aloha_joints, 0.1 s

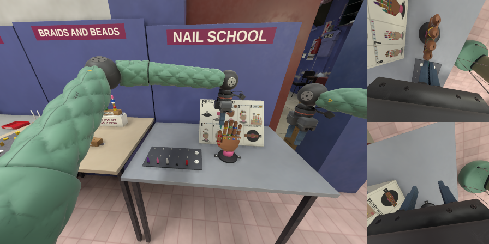R joints 107 47 -101 97 -79 90 -56, 811 -265 181, 0 0 -100, -97 -25 0, 53. L joints 115 31 -106 98 111 -85 -12, 778 61 224, -1 0 -100, -96 -27 1, 1. Torso joints 488. Camera 144 31 521, 84 32 -44, 35 -94 0
[2.003, 0.537, -1.857, 1.703, 1.929, -1.475, -0.201, 0.01, 1.862, 0.829, -1.760, 1.701, -1.381, 1.568, -0.970, 0.48, 0.488]

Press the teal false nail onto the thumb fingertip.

[1.998, 0.536, -1.875, 1.712, 1.921, -1.451, -0.198, 0.00, 1.863, 0.829, -1.760, 1.701, -1.381, 1.568, -0.970, 0.48, 0.487]
